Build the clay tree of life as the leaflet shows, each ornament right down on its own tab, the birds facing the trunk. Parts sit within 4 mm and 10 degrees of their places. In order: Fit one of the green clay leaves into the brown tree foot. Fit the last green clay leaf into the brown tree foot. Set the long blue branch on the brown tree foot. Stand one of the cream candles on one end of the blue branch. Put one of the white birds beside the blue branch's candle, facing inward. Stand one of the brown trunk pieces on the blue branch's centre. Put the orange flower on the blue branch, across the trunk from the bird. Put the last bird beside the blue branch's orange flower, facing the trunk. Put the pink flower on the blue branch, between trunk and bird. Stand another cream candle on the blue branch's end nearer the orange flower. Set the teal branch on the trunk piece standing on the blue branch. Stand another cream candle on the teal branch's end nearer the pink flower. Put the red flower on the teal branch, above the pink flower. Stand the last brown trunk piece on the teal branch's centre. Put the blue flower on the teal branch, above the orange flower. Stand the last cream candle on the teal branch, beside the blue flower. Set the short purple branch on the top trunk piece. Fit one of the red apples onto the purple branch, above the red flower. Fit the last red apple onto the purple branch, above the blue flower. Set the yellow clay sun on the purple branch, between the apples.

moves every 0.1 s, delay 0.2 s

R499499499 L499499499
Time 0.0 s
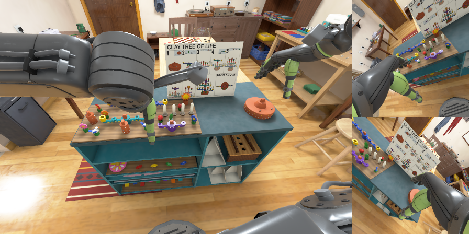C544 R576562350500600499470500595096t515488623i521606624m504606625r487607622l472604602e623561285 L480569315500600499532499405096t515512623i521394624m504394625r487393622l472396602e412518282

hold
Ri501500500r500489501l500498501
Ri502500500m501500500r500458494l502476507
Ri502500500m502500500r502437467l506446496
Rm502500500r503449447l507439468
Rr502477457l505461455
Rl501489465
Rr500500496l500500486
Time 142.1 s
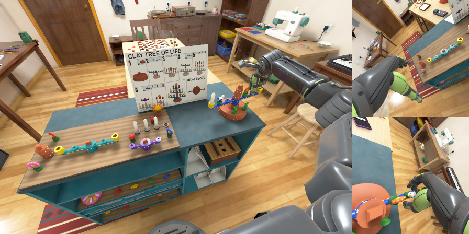C544 R600607409509599494535502594041t515519624i524575626m506575625r490541563l478539557e603558313 L378569286500600500531500405096t515512623i521394624m504394625r487393622l472396602e371553195

Rr500500502
Rl501500501
R500491499r500499501l501500501
R500475498
R500461498
R500454498
R499455499
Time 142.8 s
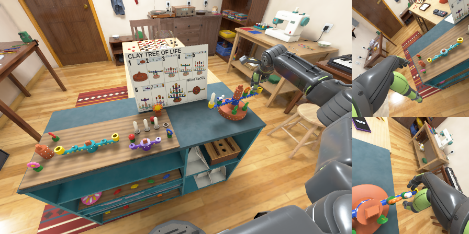C544 R600601408509599494535502594041t515519624i524575626m506575625r490540566l479539560e603557313 L378569286500600500531500405096t515512623i521394624m504394625r487393622l472396602e371553195

R500460499
R500471499
R500485499
hold
hold
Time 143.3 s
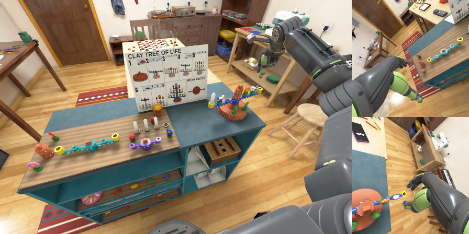C544 R600581408509599494535502594041t515519624i524575626m506575625r490540566l479539560e601550315 L378569286500600500531500405096t515512623i521394624m504394625r487393622l472396602e371553195

hold
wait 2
B500504500
B500511500
B500520500
B499529500
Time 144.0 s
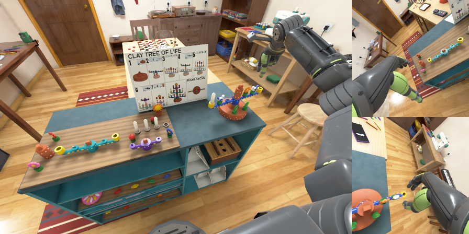C544 R600582408509599494535502594041t515519624i524575626m506575625r490540566l479539560e601550315 L378568286500600500531500405096t515512623i521394624m504394625r487393622l472396602e371553195

B499537500
B499544499
B500550499
B500556500
B499560500
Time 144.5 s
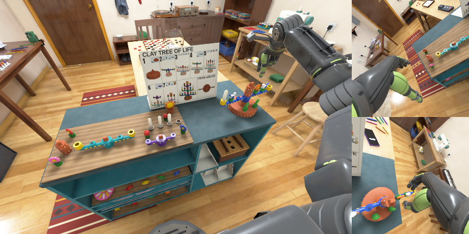C544 R600581408509599494535502594041t515519624i524575626m506575625r490540566l479539560e600550315 L378569286500600500531500405096t515512623i521394624m504394625r487393622l472396602e370553195

B499563499
B499565499
B499568500
B499568500
B499566499
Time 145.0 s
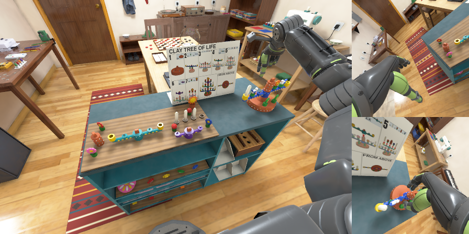C544 R600581408509599494535502594041t515519624i524575626m506575625r490540566l479539560e604550316 L378569286500600500531500405096t515512623i521394624m504394625r487393622l472396602e374553196

B499564499
B499561500
B499556500
B499551499
B500545499
